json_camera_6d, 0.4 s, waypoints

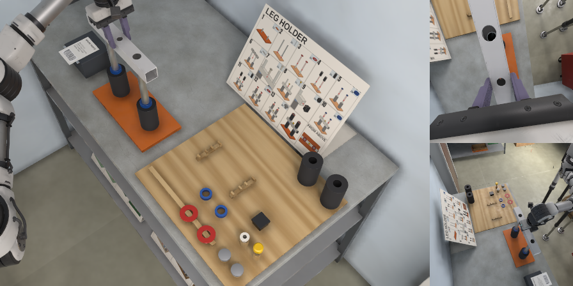R -260 -283 1319, 11 66 75, -78 52 -34, 38. Camera 2039, 0 -55 -83
{"arm": {"position": [-0.260, -0.283, 1.319], "rotation": [0.613, 0.548, -0.569, -0.783, 0.519, -0.343], "gripper": 0.038}}

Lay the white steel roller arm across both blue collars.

{"arm": {"position": [-0.259, -0.233, 1.394], "rotation": [0.619, 0.540, -0.570, -0.778, 0.522, -0.350], "gripper": 0.027}}
